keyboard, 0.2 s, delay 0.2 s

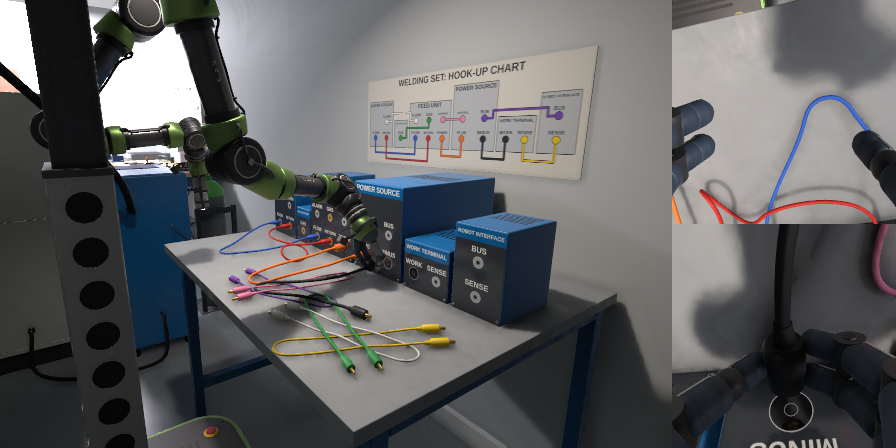R 104 373 1093, 25 95 17, -57 1 82, 18, tips 0 -17 144, 12 18 146, -12 18 146. L -445 226 1315, 5 100 1, -30 0 95, 84, tips 0 51 145, 12 -50 146, -12 -50 147. Base. Camera 1230, 0 22 97, 100 0 0

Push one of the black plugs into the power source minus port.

R> d8 w6 q1 x15
